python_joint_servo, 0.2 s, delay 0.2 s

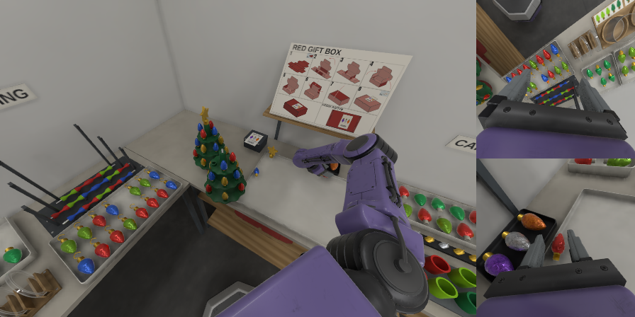R joints 101 60 22 70 -88 -85 -16, 377 -718 49, -33 -77 -55, -92 39 0, 46. L joints 168 44 16 89 -10 -110 34, 475 401 424, 0 0 -100, 21 98 0, 94. Torso joints 753. Base. Head -28 46. Camera 122 -38 710, 61 -33 -72, -47 -88 0
right.servo_j([1.756, 1.045, 0.381, 1.221, -1.537, -1.491, -0.282])
right.gripper.move(0.046)
left.servo_j([2.930, 0.768, 0.279, 1.547, -0.168, -1.916, 0.592])
left.gripper.move(0.094)
torso.move(0.753)
base.move(0.000, 0.000, 0.000)
head.move(-0.487, 0.803)

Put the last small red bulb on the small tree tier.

right.servo_j([1.807, 1.082, 0.343, 1.326, -1.572, -1.523, -0.205])
left.servo_j([2.930, 0.768, 0.279, 1.547, -0.167, -1.917, 0.592])
head.move(-0.487, 0.800)
